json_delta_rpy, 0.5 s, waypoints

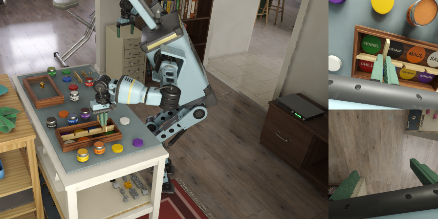R 332 -420 181, 0 -1 -100, 73 68 -1, 110. L 366 566 95, -3 3 -100, 89 45 -1, 5. Base. Camera 196 1954 1072, -7 -84 -53, -100 2 9

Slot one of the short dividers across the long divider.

{"left": {"position": {"x": 0.7, "y": -3.3, "z": -10.4}, "rotation": {"roll": -1.4, "pitch": -0.9, "yaw": -0.5}, "grip": 0.00}}
